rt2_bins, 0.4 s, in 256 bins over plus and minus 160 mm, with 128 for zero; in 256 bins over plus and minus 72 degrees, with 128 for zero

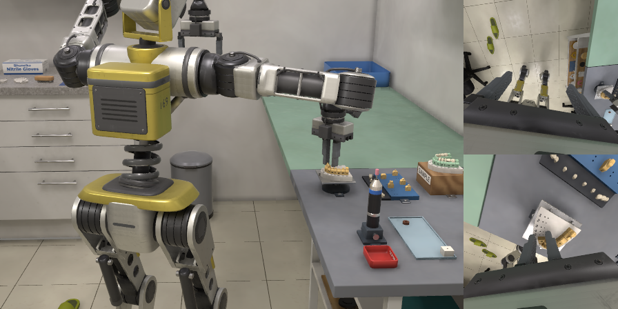R 288 -440 79, 0 0 -100, -47 -88 0, 20. L 404 -3 334, 0 0 -100, 0 -100 0, 110. Base. Camera -1240 -626 612, 90 29 -32, 30 -95 0

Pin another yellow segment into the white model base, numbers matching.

0 130 76 143 128 128 152 209 128 128 128 128 128 128 0 128 128 128
